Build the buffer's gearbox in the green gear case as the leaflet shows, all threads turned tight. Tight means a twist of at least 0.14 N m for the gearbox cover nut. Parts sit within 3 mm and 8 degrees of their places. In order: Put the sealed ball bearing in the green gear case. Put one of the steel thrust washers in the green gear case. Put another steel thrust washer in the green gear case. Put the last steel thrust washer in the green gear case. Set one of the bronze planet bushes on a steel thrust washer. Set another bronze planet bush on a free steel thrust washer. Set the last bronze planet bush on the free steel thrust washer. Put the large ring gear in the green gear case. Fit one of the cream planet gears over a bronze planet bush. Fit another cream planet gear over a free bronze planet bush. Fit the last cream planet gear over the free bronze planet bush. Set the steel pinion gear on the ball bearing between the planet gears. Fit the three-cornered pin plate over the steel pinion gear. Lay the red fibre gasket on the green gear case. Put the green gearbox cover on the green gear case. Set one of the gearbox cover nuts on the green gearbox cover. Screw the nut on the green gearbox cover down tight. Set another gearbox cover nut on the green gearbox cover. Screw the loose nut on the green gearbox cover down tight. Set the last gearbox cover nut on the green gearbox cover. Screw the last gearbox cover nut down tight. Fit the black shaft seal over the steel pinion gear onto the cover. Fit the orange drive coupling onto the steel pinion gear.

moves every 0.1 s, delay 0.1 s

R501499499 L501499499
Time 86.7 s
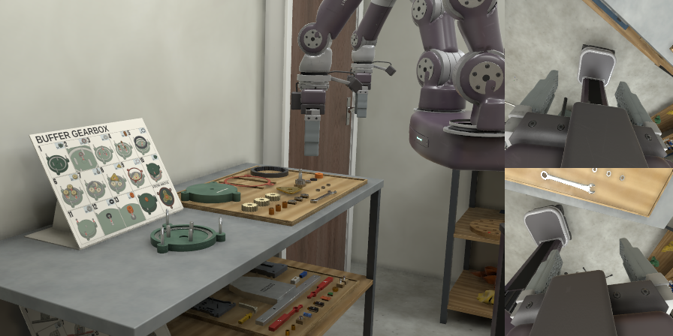C512 R585554718500600500511500599094e605447673 L531556562500600500511500599094e575446551

B501499504
B504496515
L500500499 B508492529
B512489542
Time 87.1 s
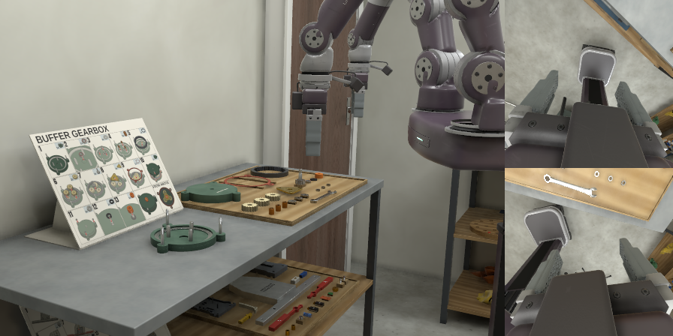C512 R578553718500600500506500600094e600448674 L531556559500600500506500600094e575446551

B515486554
B518484562
B520483567
B521482571
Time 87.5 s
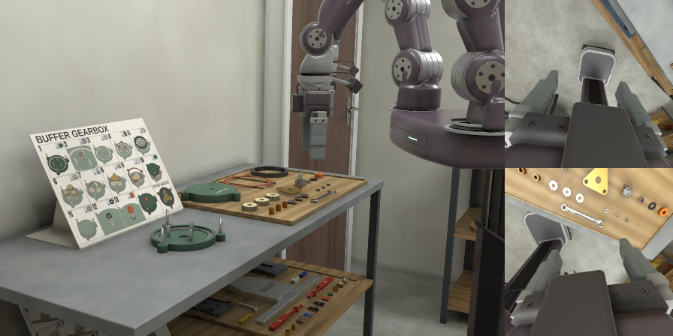C512 R552554714500600500490500600094e584448674 L530556551500600500490500600094e575446549

B520483570
B519484567
B517485561
B514487550
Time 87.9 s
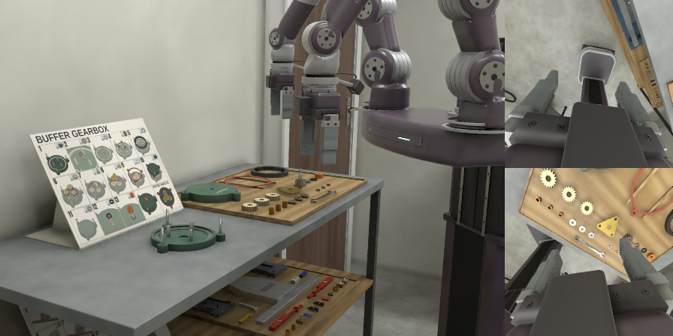C512 R518554703500600500470500595094e558447670 L532556538501600500470500595094e576446546

B511489540
B507493526
B504497512
hold
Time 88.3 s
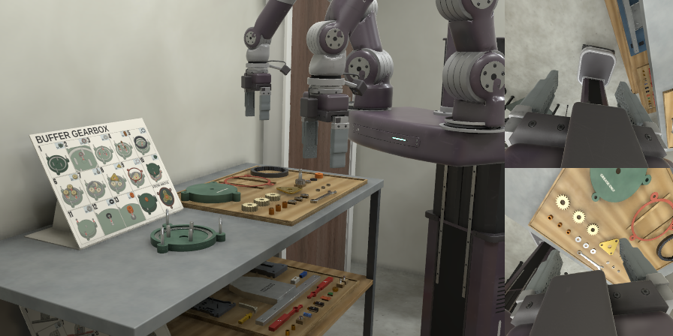C512 R502554695500600500460500591094e543447665 L533556532501600500459500591094e578446545

hold
hold
hold
hold
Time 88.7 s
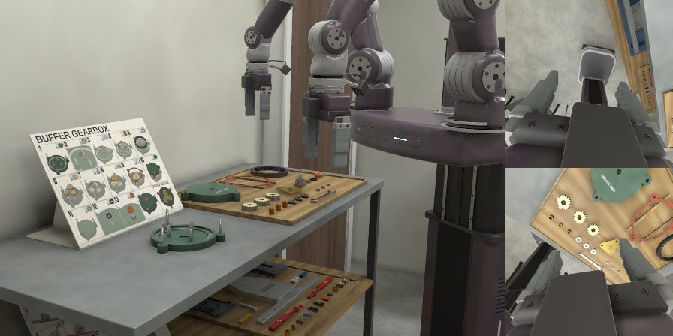C512 R503553694500600500460500592094e543447665 L534556532500600500460500591094e577446545

hold
hold
hold
R509505510500505500460 L512499493
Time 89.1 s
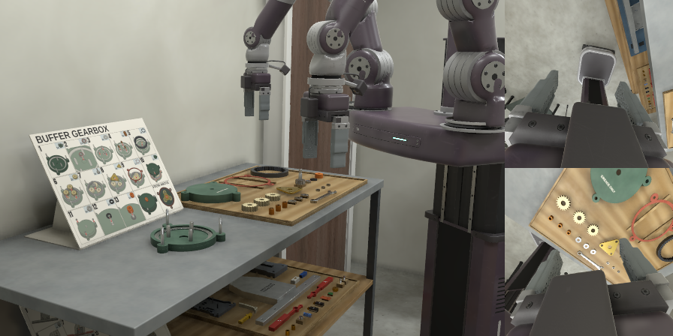C512 R503554695500600500460500592094e543448665 L534556532501600500460500591094e577446545

R517513521500510500460 L522499487
R523519530500512500460 L531499483
R527522536500512500479 L537500479
R529523539501512500500 L540500477
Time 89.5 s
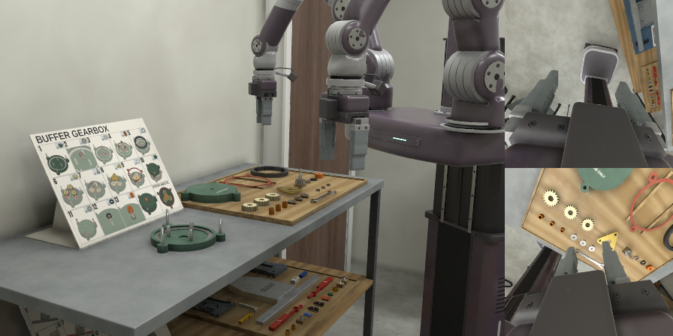C512 R511562707500600499476501597033e543452675 L546556525500600501460500592094e584444542

R529524539501512500500 L541500476
R528524538501512500500 L540500476
R529525539501512500500 L540500476
R529524539501511500500 L539499477
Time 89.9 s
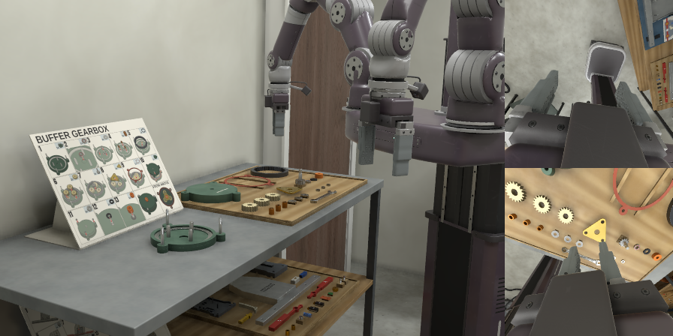C512 R522572722500600499492501600033e545458685 L561556516500600501460499591094e592442540

R528524539501512500500 L540499476
R528524539502512499500 L540500476
R528524539502512499500 L538500477
R528524538501512500500 L531500481
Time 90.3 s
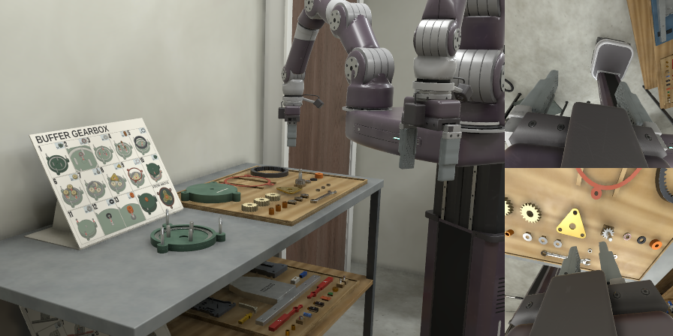C512 R534583740500600499510501600033e550469699 L578556507499600501460499591094e600441537

R528524538501512500500 L523501486
R528525539501512500500 L513501492
R527526537501512499500
R521522530502512499500
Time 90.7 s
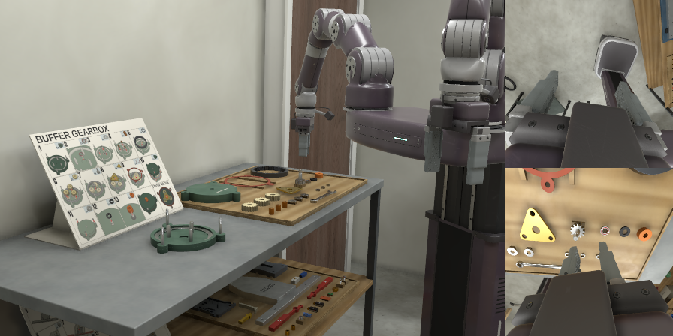C512 R548596759500600499530501595033e559488713 L586556502500600501460499591094e603441535

R514518521502511500500 L500500498
R507509510501506500500
R503502502
hold
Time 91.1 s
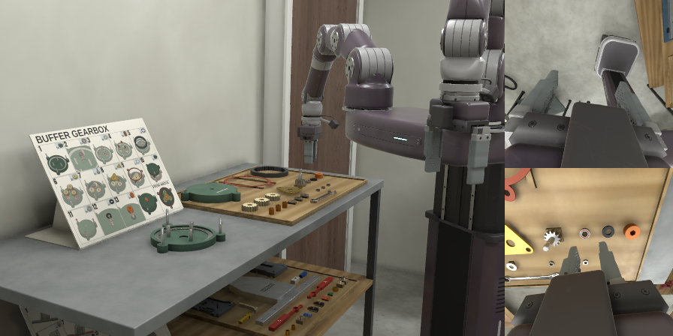C512 R552601765500600499539501592033e562495716 L586556502500600500460500591094e603441535

L500500499
hold
hold
R499498499
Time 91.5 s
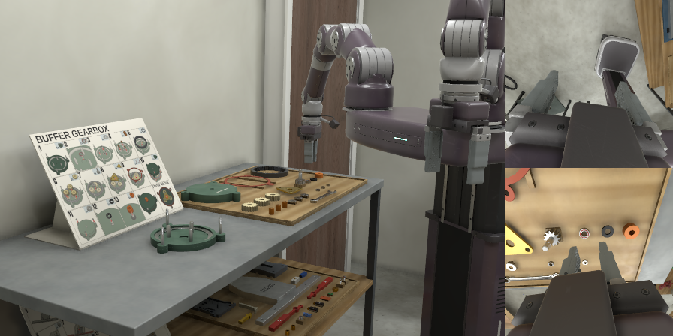C512 R552601765500600500539500592033e562495716 L586556502500600500460500591094e603441535

L500500498
hold
L500500498
hold
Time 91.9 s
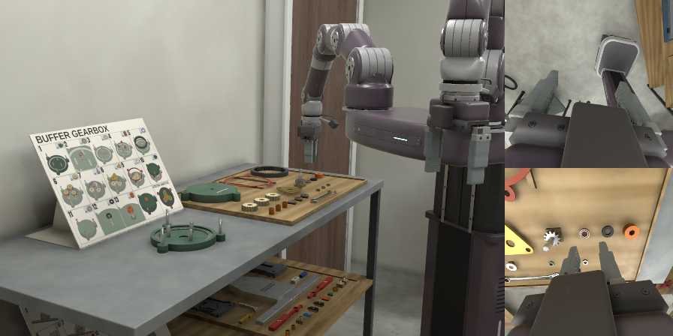C512 R552601765500600500539500592033e561495716 L586556502500600500460500591094e603441535

hold
R499512497
R497526495
R496531495
R497528496
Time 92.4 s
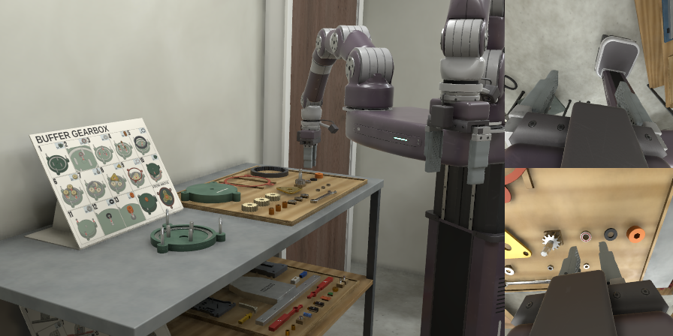C512 R551607764500600499539501592033e561500717 L586556502500600500460500591094e603441535

R498521496
R500512498
R501506498
R500504499
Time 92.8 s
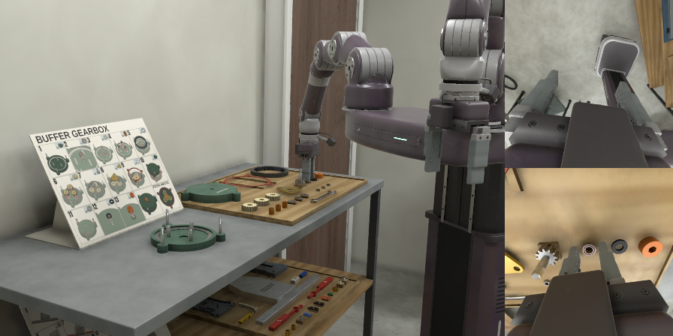C512 R550616763500600499539501592033e560507718 L586556502500600500460500591094e603441535

R500503499
hold
hold
hold
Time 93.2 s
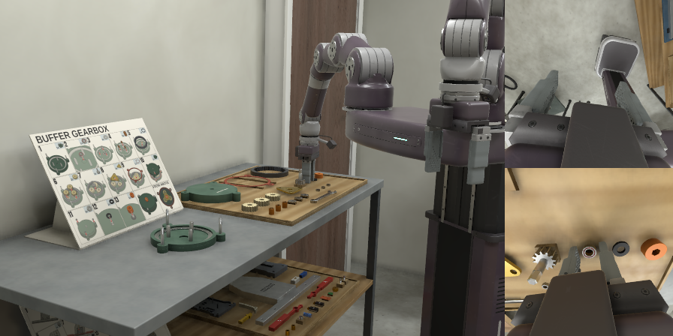C512 R550618763500600500539500592033e560509718 L586556502500600500460500591094e603441535

R500499499501500500467
hold
R500499499500500500500
hold
R500496500
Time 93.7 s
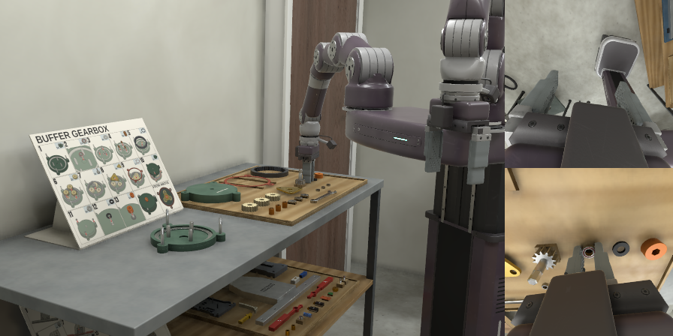C512 R550618763500600500539500592020e560509718 L586556502500600500460500591094e603441535

R500491499
R500486499
R500480499
R500482499
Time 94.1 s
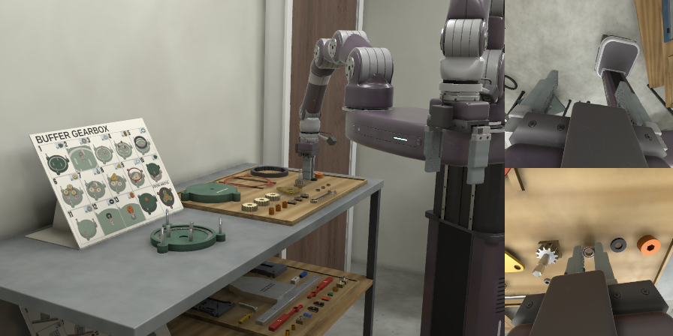C512 R550614763500600500539500592020e560506717 L586556502500600500460500591094e603441535

R500491499
hold
R500499499
hold
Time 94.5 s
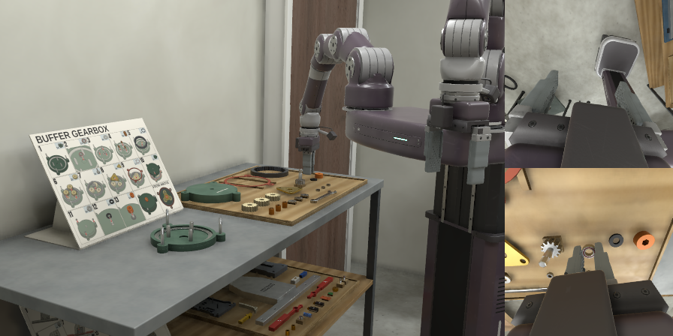C512 R550611763500600500539500592020e560502717 L586556502500600500460500591094e603441535

R499492497
R496479493
R490474482
R482476468
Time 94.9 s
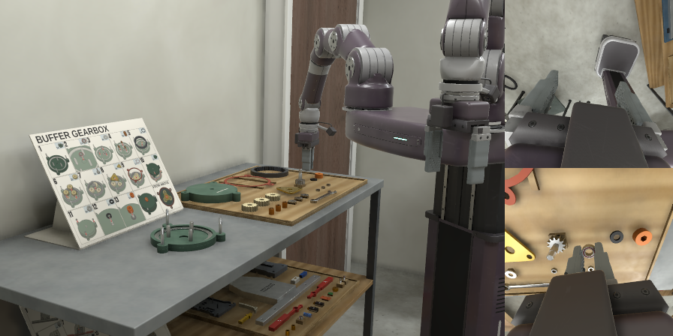C512 R548604760500600501540500592020e559494715 L586556502500600500460500591094e603441535

R476483459
R473491454499501500500
R473497454
R472499453
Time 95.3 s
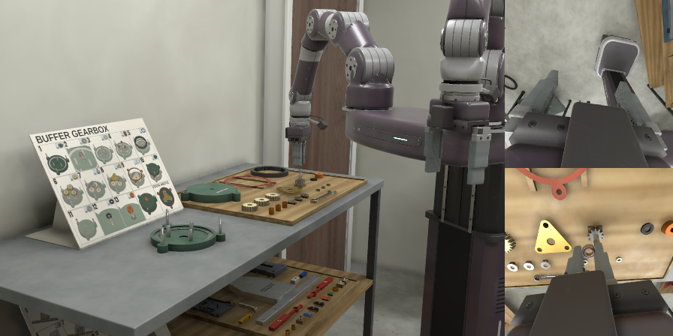C512 R538599743500600501540499591020e553484709 L586556502500600500460500591094e603441535

R472499453
R473499452
R473499453499501500500
R472499453
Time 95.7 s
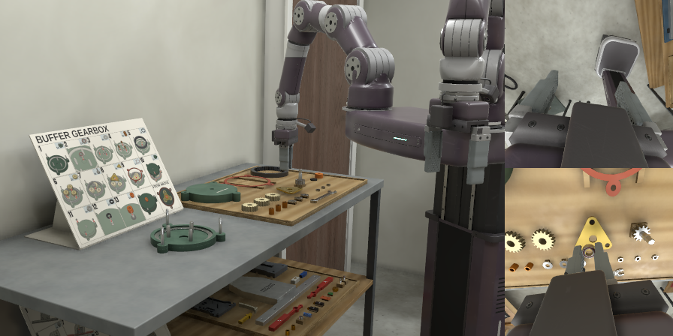C512 R526599723500600501541499591020e543479700 L586556502500600500460500591094e603441535

R472499453
R473499454
R473500453
R473499453500501501500
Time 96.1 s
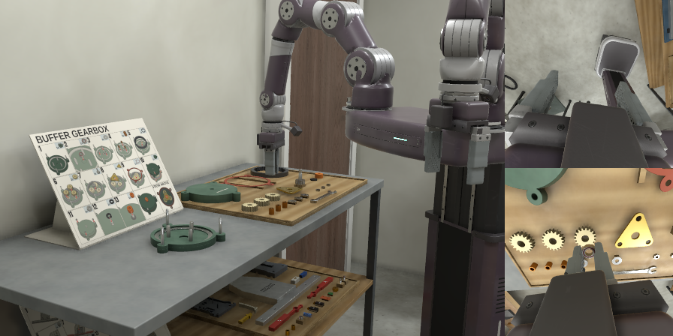C512 R514599703501600500541499591020e532476688 L586556502500600500460500591094e603441535

R473499452
R473499453
R472500453
R472500454
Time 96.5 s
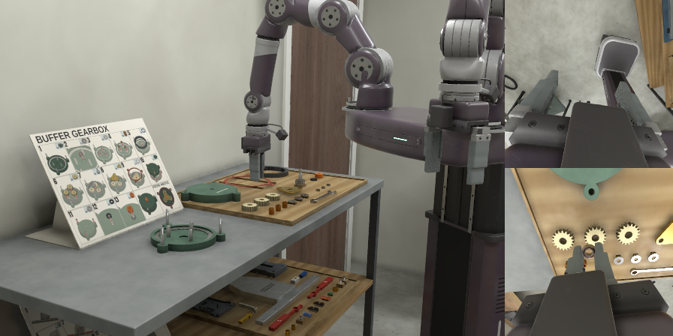C512 R500599680500600501542499591020e519475670 L586556501500600500460500591094e603441535

R473499454499501500500
R473499454
R472499454
R473499454
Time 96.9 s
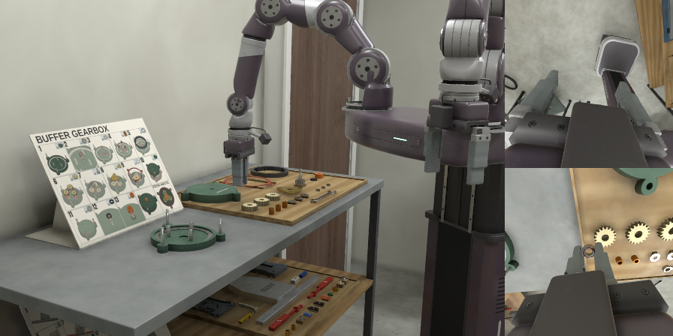C512 R490599663501600501543499590020e514476658 L586556501500600500460500591094e603441535

R473499453
R473500454499501501500
R472499454
R472499454
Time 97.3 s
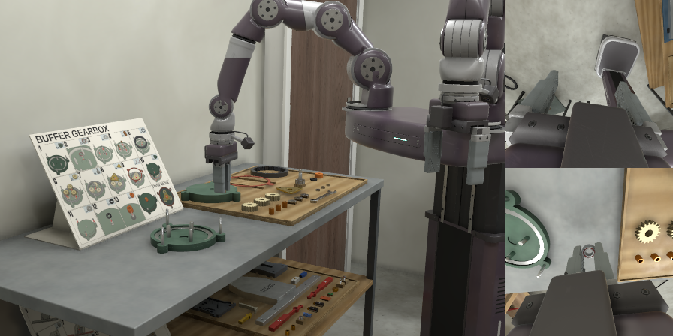C512 R478599642500600501544499590020e509478644 L586556501500600500460500591094e603441535

R473500454
R473500454
R473499454
R472500454500501501500
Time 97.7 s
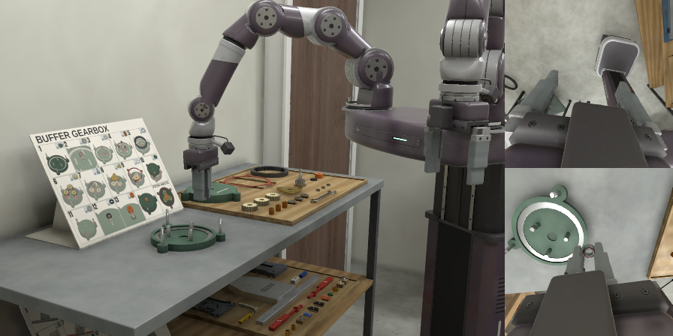C512 R464598619500600500544499590020e505486628 L586556501500600500460500591094e603441535

R475502459
R481505468
R488504479
hold
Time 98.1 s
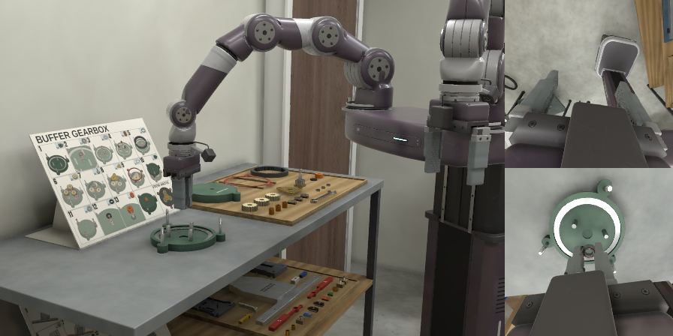C512 R455600605500600501545499589020e503494620 L586556501500600500460500591094e603441535

R500500499
R501500501499501500500
hold
R501499500500500500500
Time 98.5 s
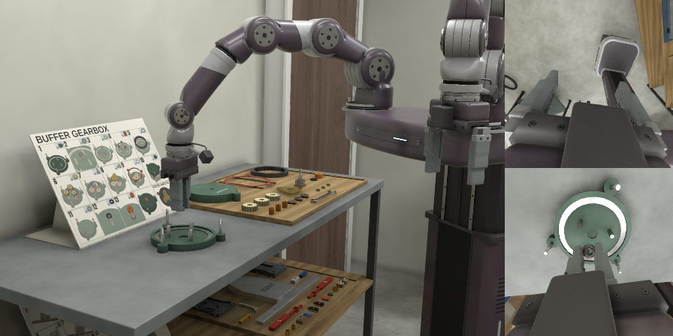C512 R455600605500600500545500589020e503495620 L586556501500600500460500591094e603441535

R503501501
R506504504500499500500
R506511505
R504522503
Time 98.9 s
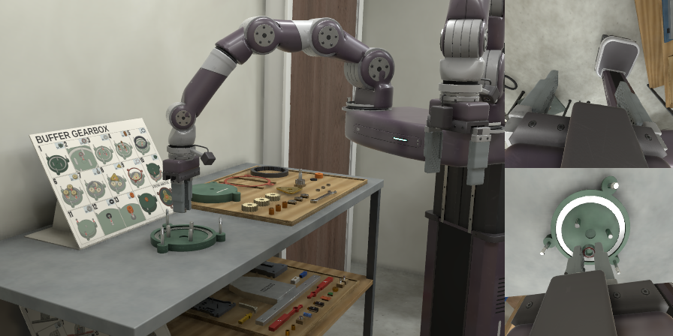C512 R456602606500600500545500590020e503494620 L586556501500600500460500591094e603441535

R501529501
R500531500
R500525500
R501514500
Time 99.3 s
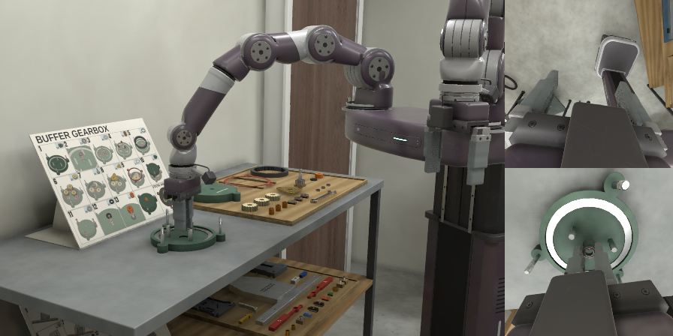C512 R457616606500600500545500590020e501506619 L586556501500600500460500591094e603441535

R501505501
R501501501
R501501500
R501501500
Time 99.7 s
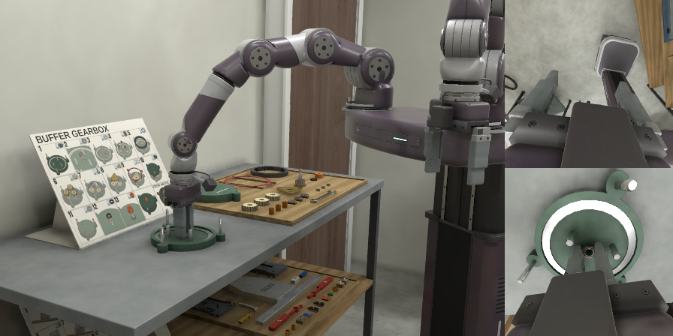C512 R457618606500600500545500590020e501508619 L586556501500600500460500591094e603441535

R501501500
R501503500
R500504500
hold
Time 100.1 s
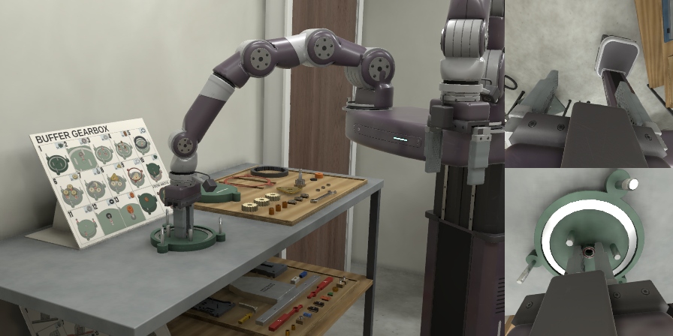C512 R457618606500600500545500590020e501509619 L586556501500600500460500591094e603441535

hold
R502502501
R503501501
R502500502
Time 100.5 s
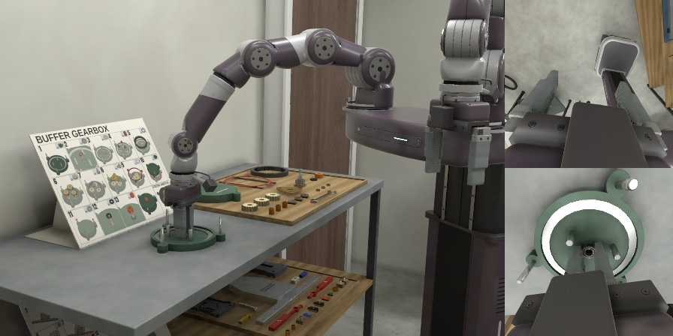C512 R457618606499600500545500589020e501508619 L586556501500600500460500591094e603441535

R500500502
R499500501
R499499498
R500499497
